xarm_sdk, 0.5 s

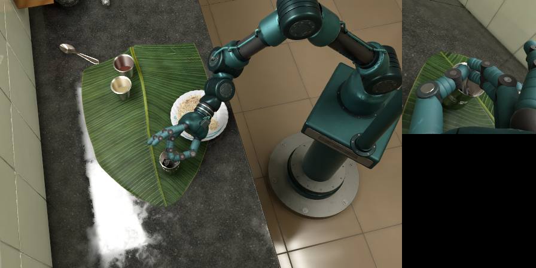R 430 619 991, 4 98 -20, 88 6 47, 0, tips 0 -9 143, 35 77 145, 12 5 146, -12 5 146, -35 78 145. Camera 123 1014 2195, 21 -37 -90, -85 -52 2
arm.set_servo_cartesian([430.4, 618.6, 991.1, 113.4, -59.5, 157.0])
arm.set_gripper_position(0)
arm.move_thumb(0.0, -8.5, 142.8)
arm.move_index(34.5, 77.3, 145.5)
arm.move_middle(11.5, 5.2, 145.6)
arm.move_ring(-11.5, 5.3, 145.7)
arm.move_little(-34.5, 77.9, 145.0)

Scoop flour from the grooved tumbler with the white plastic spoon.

arm.set_servo_cartesian([416.3, 616.3, 992.6, 105.5, -49.1, 165.7])
arm.move_thumb(0.0, 11.4, 131.8)
arm.move_index(34.5, 77.2, 145.5)
arm.move_middle(11.5, -10.8, 137.6)
arm.move_ring(-11.5, -11.9, 136.4)
arm.move_little(-34.5, 78.0, 144.9)
